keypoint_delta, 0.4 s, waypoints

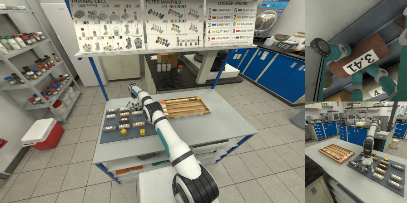R -169 769 738, 0 100 0, 18 0 -98, 32, tips 0 -26 146, 101 -33 140, 12 20 146, -12 20 146, -100 -33 140. Base. Camera 1663, 0 68 73, 100 0 0

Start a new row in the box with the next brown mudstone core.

R501469501503500485498500514t500524487i500500500m493482490r508482490l507502504 B500500500
